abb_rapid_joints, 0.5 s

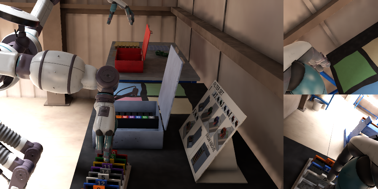R joints 1 113 23 80 -107 88 -78, 678 -809 989, 1 -4 -100, -15 -99 3, 3, tips 21 41 154, 24 74 155, 9 54 93. L joints 21 131 40 103 111 -68 39, 686 307 1282, 0 0 -100, -100 0 0, 119, tips 21 13 152, 30 -130 154, 6 -130 154. Torso joints 304. Base. Camera 745 -1747 1535, 4 94 -34, 100 -3 3
T_ROB_R: MoveAbsJ [1.4,113.2,23.1,79.8,-107.3,87.6,-77.9], vmax, fine, tool0;
T_ROB_R: g_MoveTo 2.7;
T_ROB_R: Set_thumb [21.2,41.3,153.5];
T_ROB_R: Set_index [23.9,74.4,154.9];
T_ROB_R: Set_middle [8.5,54.4,92.8];
T_ROB_L: MoveAbsJ [20.9,130.6,39.7,103.2,110.8,-67.6,38.7], vmax, fine, tool0;
T_ROB_L: g_MoveTo 119.0;
T_ROB_L: Set_thumb [21.4,13.5,151.9];
T_ROB_L: Set_index [30.0,-129.6,153.6];
T_ROB_L: Set_middle [5.8,-130.1,154.5];
Set_torso [303.6];
Set_base [0.0,0.0,0.0];

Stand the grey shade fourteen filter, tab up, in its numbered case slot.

T_ROB_R: MoveAbsJ [-1.5,115.0,23.2,77.7,-105.3,89.1,-72.9], vmax, fine, tool0;
T_ROB_R: g_MoveTo 2.2;
T_ROB_R: Set_thumb [21.4,41.4,153.5];
T_ROB_R: Set_index [23.3,74.5,155.1];
T_ROB_R: Set_middle [8.5,54.4,92.9];
Set_base [-0.2,-0.1,0.0];
